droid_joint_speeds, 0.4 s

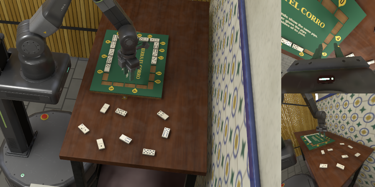R joints -17 43 107 0 30 -25, 457 57 85, 0 0 -100, 66 -75 0, 38. Torso joints 480. Base. Camera 658 -1175 1373, -8 66 -75, 99 13 1

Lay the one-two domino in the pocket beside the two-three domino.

[0.47, -0.11, 0.35, 0.00, -0.23, 0.51, 0.65, 0.000, 0.000, 0.000, 0.000]
